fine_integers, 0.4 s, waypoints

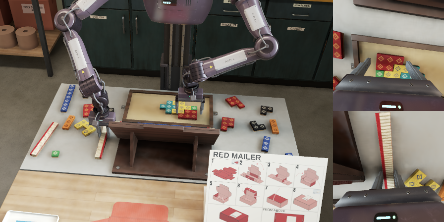R 384 -296 4, 0 0 -100, 1 -100 0, 29. L 231 80 46, 0 0 -100, 4 -100 0, 102. Base. Camera 1594 49 1204, -76 -4 -65, -8 100 2
38442,-29612,366,31410,170,33,2897,23085,8000,4633,31409,602,-50,10201,0,0,0

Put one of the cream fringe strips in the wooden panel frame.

38434,-30875,342,31428,183,29,4097,23609,12303,5268,30817,6200,-77,10201,0,5,0
